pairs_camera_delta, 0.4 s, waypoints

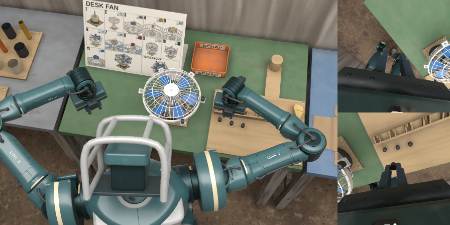R 222 9 1598, 4 43 90, 96 23 -15, 14. L -264 -14 1510, 3 42 91, 88 -44 18, 29. Base. Camera 1574, -4 -43 -90

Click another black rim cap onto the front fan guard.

R: position x=-140 y=-16 z=-42 rotation rx=+0.0 ry=+4.9 rz=+10.9 grip=-14 | L: position x=+0 y=+0 z=+0
